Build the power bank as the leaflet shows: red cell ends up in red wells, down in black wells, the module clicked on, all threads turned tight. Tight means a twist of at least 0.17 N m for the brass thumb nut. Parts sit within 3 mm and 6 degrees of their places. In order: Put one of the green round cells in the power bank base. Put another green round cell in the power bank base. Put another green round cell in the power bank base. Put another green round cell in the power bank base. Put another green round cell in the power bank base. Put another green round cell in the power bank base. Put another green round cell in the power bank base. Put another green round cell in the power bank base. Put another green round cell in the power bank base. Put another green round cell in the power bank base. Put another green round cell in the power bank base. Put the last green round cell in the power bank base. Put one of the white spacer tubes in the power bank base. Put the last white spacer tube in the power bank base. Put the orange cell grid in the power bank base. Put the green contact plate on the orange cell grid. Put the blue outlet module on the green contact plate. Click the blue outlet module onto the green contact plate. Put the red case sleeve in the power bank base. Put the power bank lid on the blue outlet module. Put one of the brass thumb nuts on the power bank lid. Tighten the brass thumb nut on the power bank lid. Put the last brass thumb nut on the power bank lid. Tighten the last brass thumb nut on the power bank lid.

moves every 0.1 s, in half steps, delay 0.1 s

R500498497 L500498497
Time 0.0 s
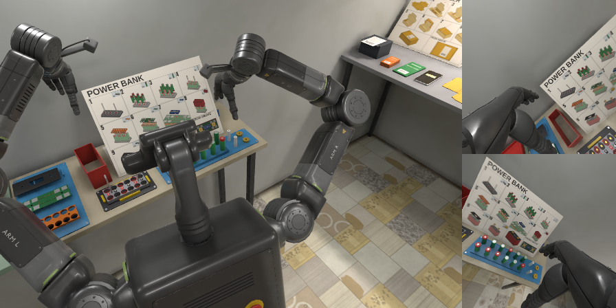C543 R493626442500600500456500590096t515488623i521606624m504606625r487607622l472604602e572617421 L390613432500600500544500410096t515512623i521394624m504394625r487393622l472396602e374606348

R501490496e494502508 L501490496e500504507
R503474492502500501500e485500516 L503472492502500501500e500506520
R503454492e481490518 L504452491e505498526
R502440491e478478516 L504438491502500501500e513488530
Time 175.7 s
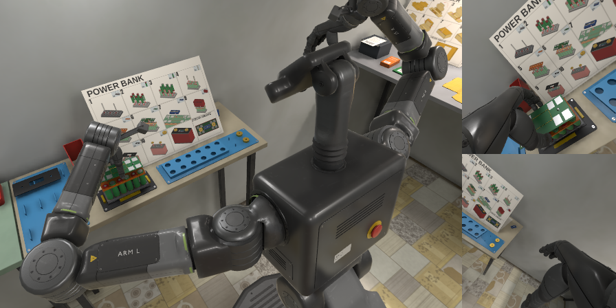C543 R565605470500600500444500583096t515488623i521606624m504606625r487607622l472604602e638606461 L411663417501600502554501416054t515490625i524421626m506422625r490460563l479460557e419631318

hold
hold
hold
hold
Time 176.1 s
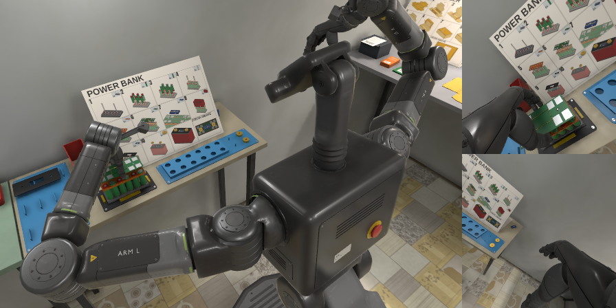C543 R565605470500600500444500583096t515488623i521606624m504606625r487607622l472604602e638606461 L411663417501600502555501416054t515490625i524421626m506422625r490460563l479460557e419631318

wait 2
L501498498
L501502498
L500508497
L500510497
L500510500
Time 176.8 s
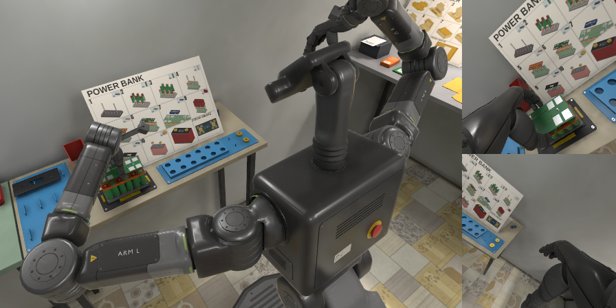C543 R565605470500600500444500583096t515488623i521606624m504606625r487607622l472604602e638606461 L411664417501600501555501416054t515490625i524421626m506422625r490460563l479460557e419632318

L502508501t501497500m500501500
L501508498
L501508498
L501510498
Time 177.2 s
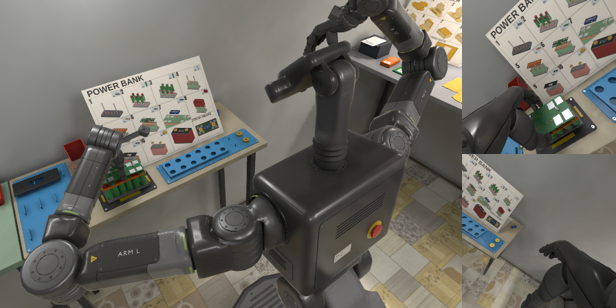C543 R565605470500600500444500583096t515488623i521606624m504606625r487607622l472604602e638606461 L411666417501600502555501416054t515490625i524421626m506422625r490460563l479460557e419632317

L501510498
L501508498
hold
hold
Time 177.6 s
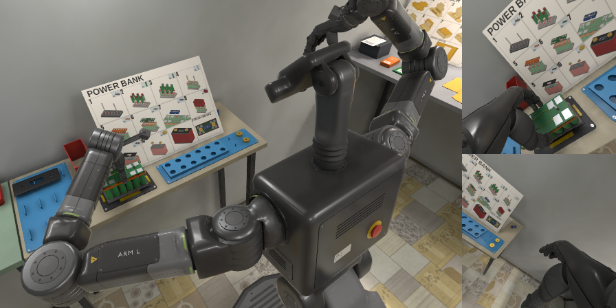C543 R565605470500600500444500583096t515488623i521606624m504606625r487607622l472604602e638606461 L411669417501600501555501416054t515490625i524421626m506422626r490460563l479460557e419633317

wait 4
L501498498500502500500t500498500m500501500
Lt501500500i500501500m500501500
Lt500501500i500499500m500499500
L500494500t500502500i500498500m500498500
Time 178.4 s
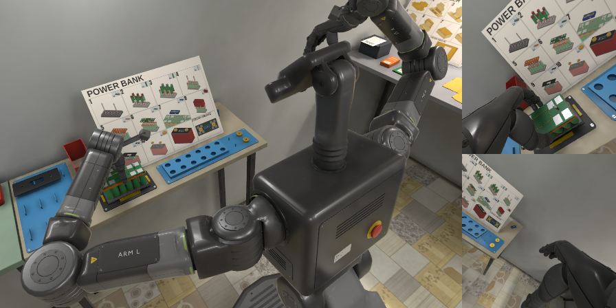C543 R565605470500600500444500583096t515488623i521606624m504606625r487607622l472604602e638606461 L411669417501600502554501416055t516491625i524421626m506421626r490460563l479460557e420633317

L501474498t500503500i500497500m500497500
L501448498t500503500i500496500m500496500
L503422500t500505500i500492500m500492500r500500501l500500501e498474513
L503414500t500502500r500500502l500500502
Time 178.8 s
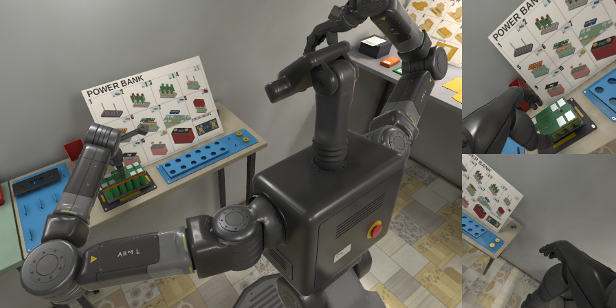C543 R565604470500600500444500583096t515488623i521606624m504606625r487607622l472604602e638606460 L411660417501600502554501416063t515494625i524416626m506416626r490460563l479460557e419631318

L503436500
L501472498r500500502
Ll500501501
hold
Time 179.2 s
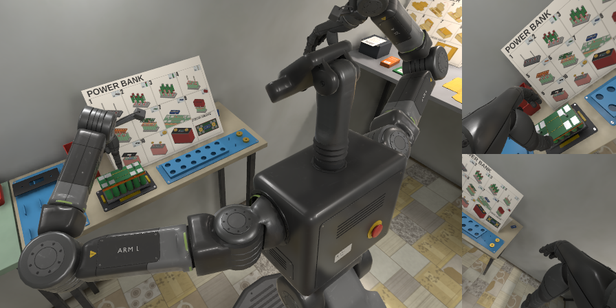C543 R565605470500600500444500583096t515488623i521606624m504606625r487607622l472604602e638606460 L411652417501600501554501416068t515495625i524412626m506412626r490460566l479461559e419628320

Lt500499500
B500497500
B501490500
B502479500
B504467500
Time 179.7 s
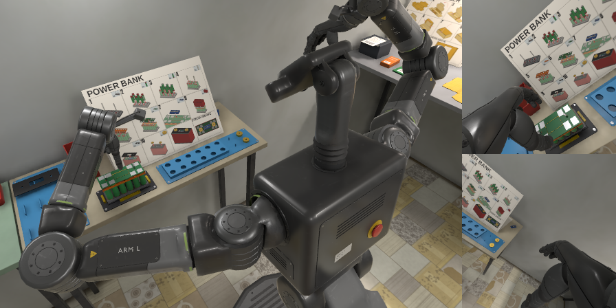C543 R566604471500600500444500583096t515488623i521606624m504606625r487607622l472604602e641606463 L412653418501600502554501416068t515495625i524412626m506412626r490460566l479461559e422628323

B505456500
B506448500
B506443500
B507439500
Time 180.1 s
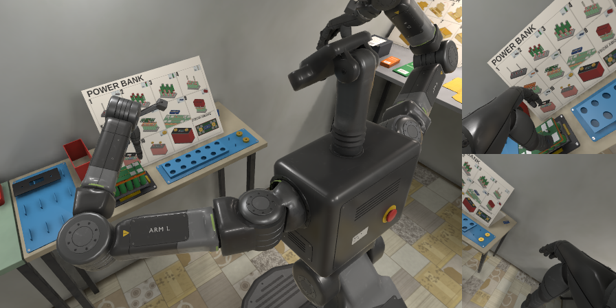C543 R582605485500600500444500583096t515488623i521606624m504606625r487607622l472604602e658607477 L428652432501600501554501416068t515495625i524412626m506412626r490460566l479461559e438628337

B507436500
B507436500
B507437500
B506441500
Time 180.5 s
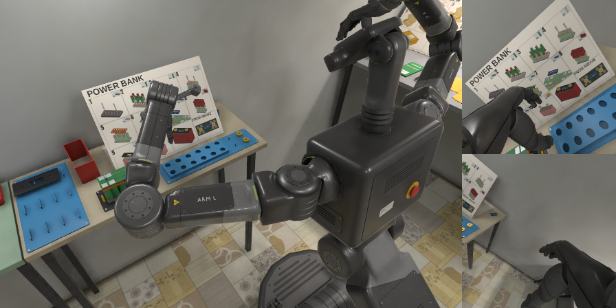C543 R602604503500600500444500583096t515488623i521606624m504606625r487607622l472604602e679606495 L449653449501600501554501416068t515495625i524412626m506412626r490460566l479461559e460628355

B505448500
B505456500
B504466500
B503476500
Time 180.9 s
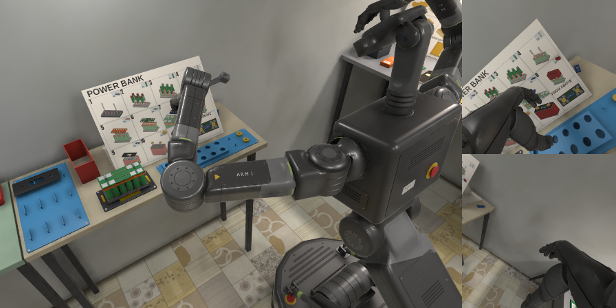C543 R620605517500600500444500583096t515488623i521606624m504606625r487607622l472604602e694606508 L466652464501600501554501416068t515495625i524412626m506412626r490460566l479461559e475628368

B501487500
hold
hold
hold
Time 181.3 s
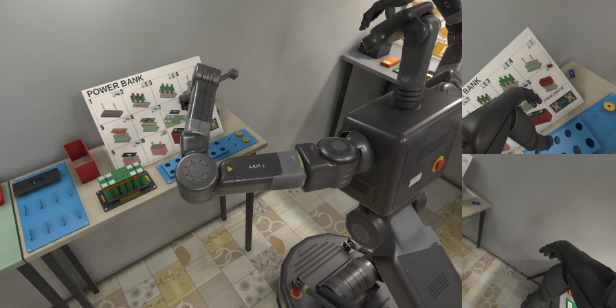C543 R623605520500600500444500583096t515488623i521606624m504606625r487607622l472604602e696606510 L469652467501600501554501416068t515495625i524412626m506412626r490460566l479461559e477628369

hold
hold
hold
hold
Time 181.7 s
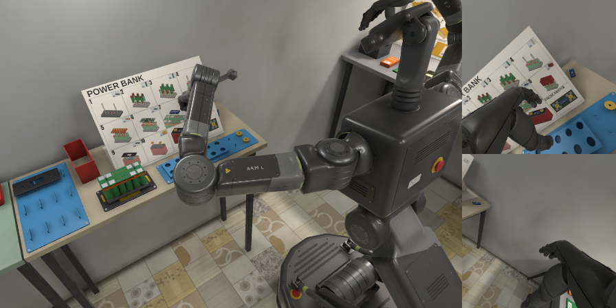C543 R623605520500600500444500583096t515488623i521606624m504606625r487607622l472604602e696606510 L469653466501600501554501416068t515495625i524412626m506412626r490460566l479461559e477628370

hold
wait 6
Lt500501500i500499500m500501499
Lt500504500i498494500m499512496
Lt500510500i495488500m499534480
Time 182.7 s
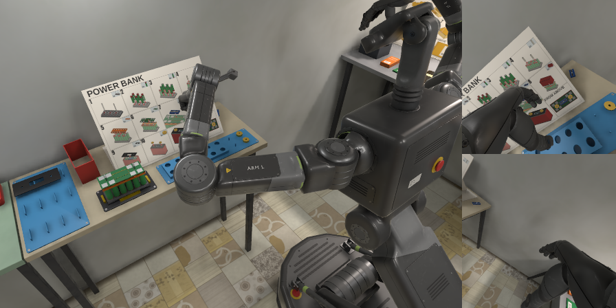C543 R623605520500600500444500583096t515488623i521606624m504606625r487607622l472604602e696606510 L469653466501600501554501416068t515495625i524411626m506413625r490460566l479461559e477628370

Lt499515499i493485499m500540462
Lt500513498i494489498m501530459
Li496495498
hold
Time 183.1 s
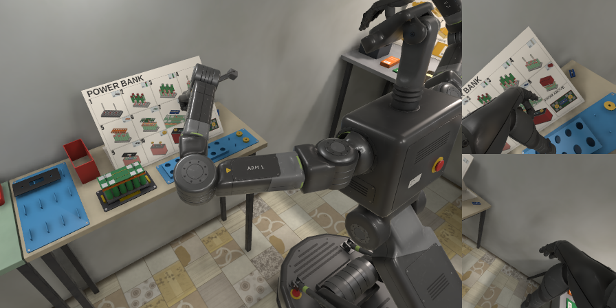C543 R623605520500600500444500583096t515488623i521606624m504606625r487607622l472604602e696606510 L469653466501600501554501416070t515510624i516396624m506455584r490460566l479461559e477628370

Lm500501494
Lt500501500m500500495
hold
hold
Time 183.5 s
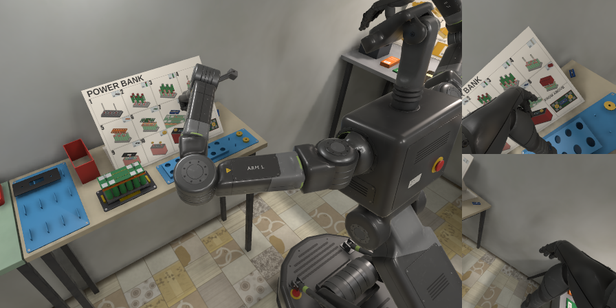C543 R623605520500600500444500583096t515488623i521606624m504606625r487607622l472604602e696606510 L469653466501600501554501416070t515512623i515397625m506457575r490460566l479461559e477628370

hold
Lt500495502i500506501
Lt500489502i500511501
Lt500489501i500511500
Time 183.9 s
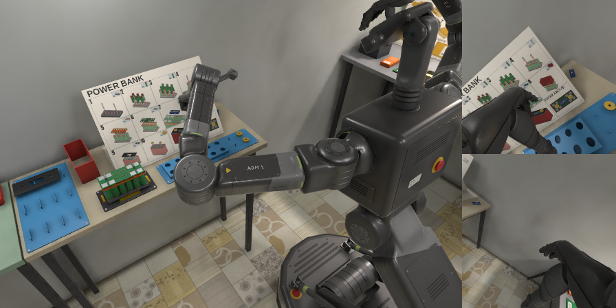C543 R623605520500600500444500583096t515488623i521606624m504606625r487607622l472604602e696606510 L469653466501600501554501416062t515508624i515404627m506457574r490460566l479461559e477628370

Lt500489500
Lt500491496i500507490
Lt499490490i500511483
Lt501488483i501510483
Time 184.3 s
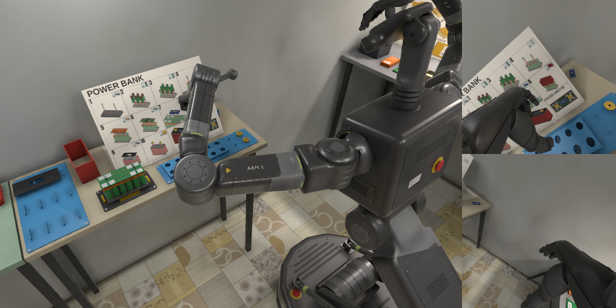C543 R623605520500600500444500583096t515488623i521606624m504606625r487607622l472604602e696606510 L469653466501600501554501416041t515493621i515418617m506457574r490460566l479461559e477628370

Lt500491485i501509490
Lt501489491
Lt500491497i500505500
Lt501495499i501504500
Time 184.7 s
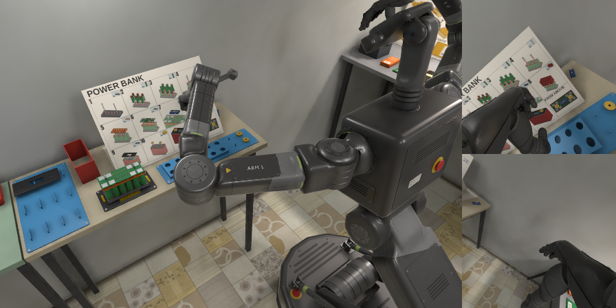C543 R623605520500600500444500583096t515488623i521606624m504606625r487607622l472604602e696606510 L469653466501600501554501416023t516480607i516427607m506457574r490460566l479461559e477628370

Lt500498500i500503500
Lt500499500
Lt500499500
Lt500501500i500502500m500500499r500500499l500500499
Lt500499500i500500501m500499500r500500501l500500501
Li500499500
Li500499500l500500501
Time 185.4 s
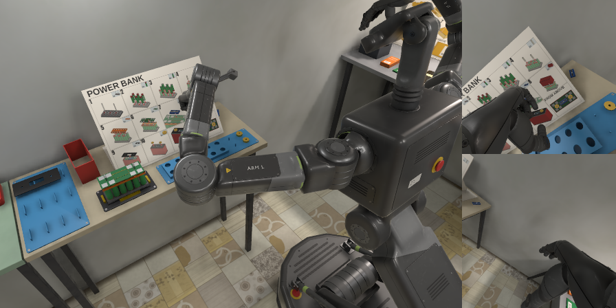C543 R623605520500600500444500583096t515488623i521606624m504606625r487607622l472604602e696606510 L469653466501600501554501416019t516477607i517429608m506456574r490460566l478461560e477628370

hold
L504500501500496500500m500501500
L526516512500482500500
L552534527500464500500
L576550542499446502500
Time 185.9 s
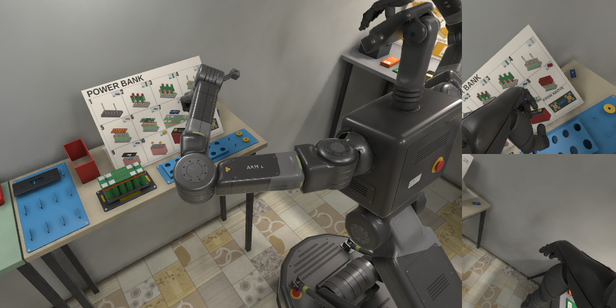C543 R623604520500600500444500583096t515488623i521606624m504606625r487607622l472604602e696606510 L474656469501600502564500423018t516476607i517429608m506457574r490460567l478461560e477629374

L585556547499438502500
L590560550500434500500
L590560550500432500500e516514642
L590560550498432499500e528496646
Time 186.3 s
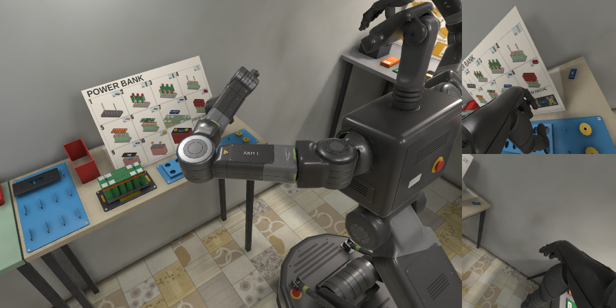C543 R623605520500600500444500583096t515488623i521606624m504606625r487607622l472604602e696606510 L491668479500600501590500457018t516476607i517429608m506457574r490460567l478461560e477632397

L590558550498432499500e542480647
L577554551500434500500e552472634
L559548557499436502500e562468624
L522536574500456500500e561460601
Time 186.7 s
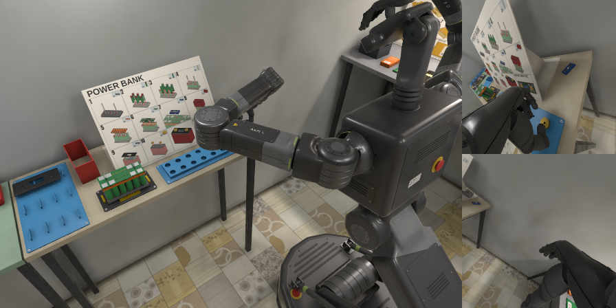C543 R623605520500600500444500583096t515488623i521606624m504606625r487607622l472604602e696606510 L506680489500600500600500501018t516476607i517429608m506457574r490460567l478461560e487627425

L486522592500478500500e557458581
L451510606501492498500e552472564
L429502607e548498556
L410496603503500500500e547512550
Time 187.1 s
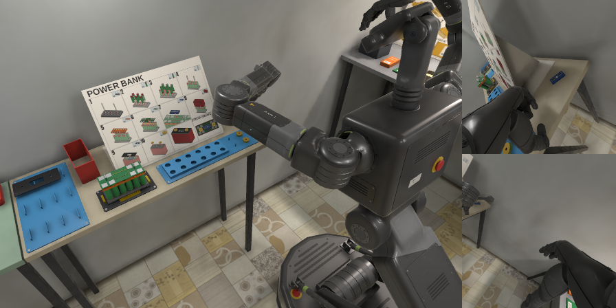C543 R623604520500600500444500583096t515488623i521606624m504606625r487607622l472604602e696606510 L500683510500600499599500512018t516476607i517429608m506457574r490460567l478461560e498622439

L399500587e545526546
L408508556
L426518522
L456516502
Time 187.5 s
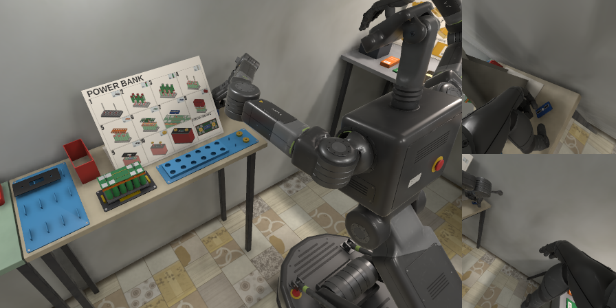C543 R623605520500600500444500583096t515488623i521606624m504606625r487607622l472604602e696606510 L483685522500600499599500512018t516476607i517429608m506457574r490460567l478461560e505627446

L480506497
hold
hold
hold
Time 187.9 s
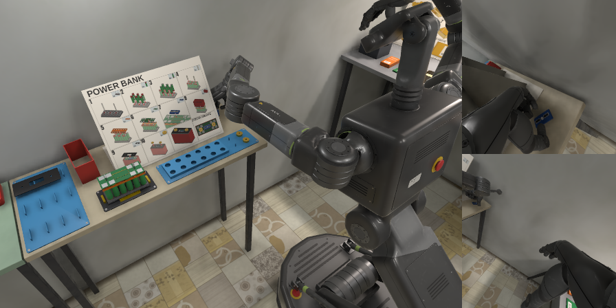C543 R623605520500600500444500583096t515488623i521606624m504606625r487607622l472604602e696606510 L480685522500600500599500512018t516476607i517429608m506457574r490460567l478461560e505627446

hold
hold
L498500496
hold
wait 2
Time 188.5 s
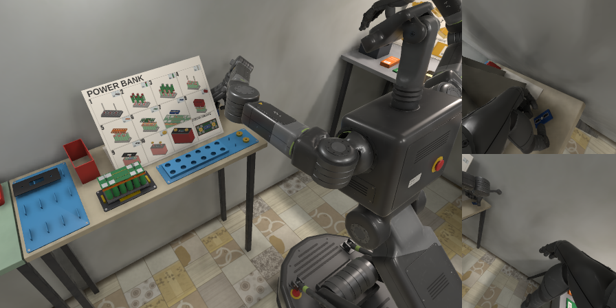C543 R623605520500600500444500583096t515488623i521606624m504606625r487607622l472604602e696606510 L480686522500600500599500512018t516476607i517429608m506457574r490460567l478461560e505628446

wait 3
L499500494
L499504494
L499508494500498500500
L499508494
L501508496
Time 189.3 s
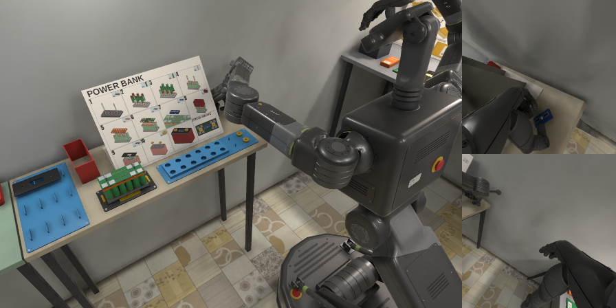C543 R623605520500600500444500583096t515488623i521606624m504606625r487607622l472604602e696606510 L480687522500600500599500512018t516476607i517429608m506457574r490460567l478461560e504629446

L500508497
L500508497
L500508497
L500508497
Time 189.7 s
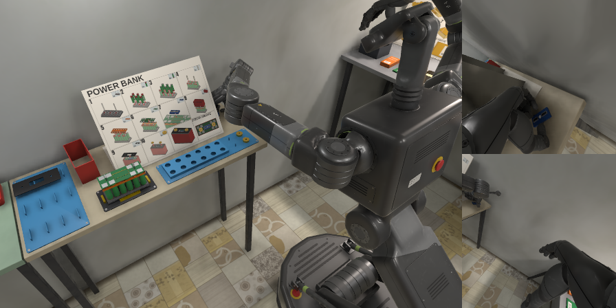C543 R623605520500600500444500583096t515488623i521606624m504606625r487607622l472604602e696606510 L480689522500600500599500513018t516476607i517429608m506457574r490460567l478461560e504630446

L500508497
L500508497
hold
L500498497
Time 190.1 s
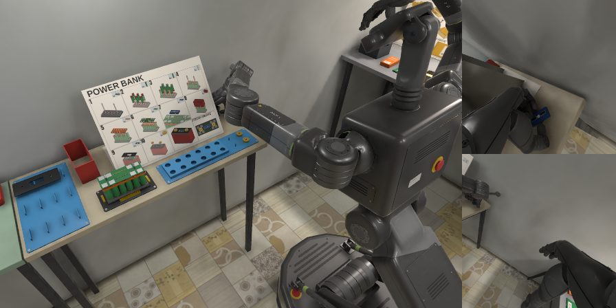C543 R623605520500600500444500583096t515488623i521606624m504606625r487607622l472604602e696606510 L480690522500600500599500513018t516476606i517430607m506457574r490460567l478461560e504630446

hold
hold
hold
hold
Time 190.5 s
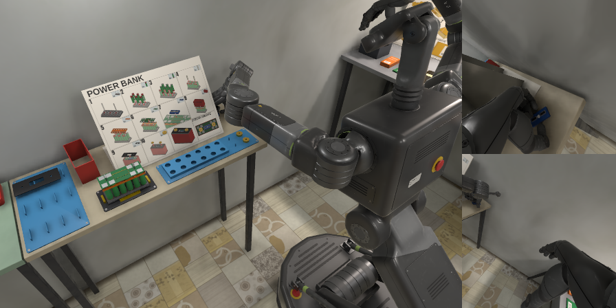C543 R623605520500600500444500583096t515488623i521606624m504606625r487607622l472604602e696606510 L480690522500600500599500513018t516476607i517430607m506457574r490460567l478461560e504630446

hold
Lt501497500i500503501
Lt501495500i500505501
hold
Li501505500
Li501505500
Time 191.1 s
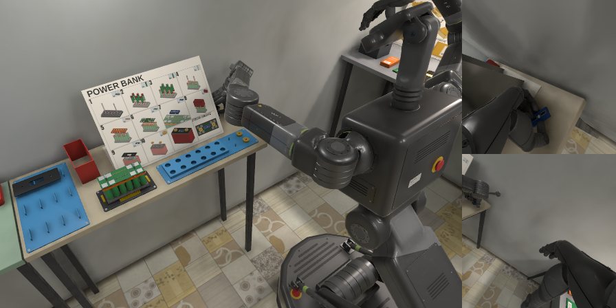C543 R623605520500600500444500583096t515488623i521606624m504606625r487607622l472604602e696606510 L480690522500600500599500513011t517472607i517435608m506457574r490460567l478461560e504630446

Lt500499500i501505500
Lt500498500i500505500
Lt500500499i500501499r500500499
Lt500497498i500502498m500500498r500500497l501500498
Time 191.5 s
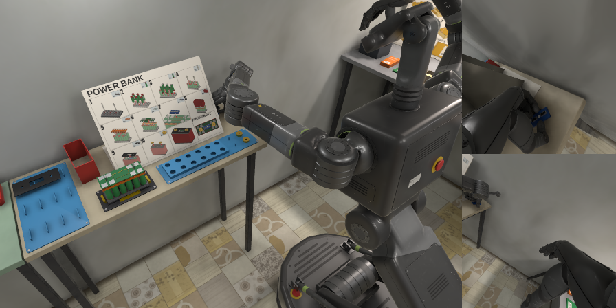C543 R623605520500600500444500583096t515488623i521606624m504606625r487607622l472604602e696606510 L480690522500600500599500513009t517472607i518438608m506457574r490460566l478461560e504630446

Lm500500497l501500497
Lt501496499i501504499m500500497r500500497
L500500497i501506499m500500497r500500497l500500497
Lt500496498i501507498m500500497
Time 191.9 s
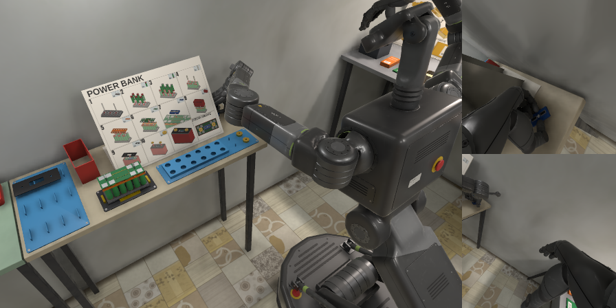C543 R623605520500600500444500583096t515488623i521606624m504606625r487607622l472604602e696606510 L480690522500600500599500513008t518470606i518437608m506457571r491460563l479461557e504630446

Lt500495498i501507497m500500497r500500497l500500498
Lm500500497r499500497l501499498
hold
L500500497m500500497r500499497l501499498
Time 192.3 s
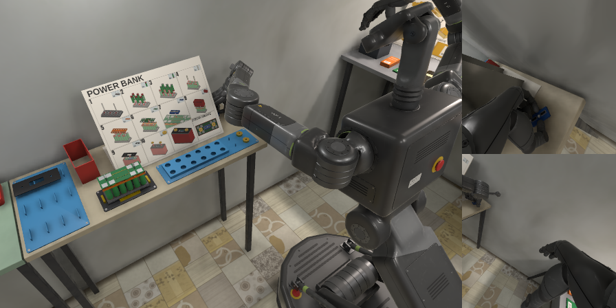C543 R623605520500600500444500583096t515488623i521606624m504606625r487607622l472604602e696606510 L480690522500600500599500513008t518470607i518438608m506457567r490460559l479460554e504630446

hold
Li501508497m500500497r500499498l500499498
hold
hold
L500492497m500499499r499499499l500499499
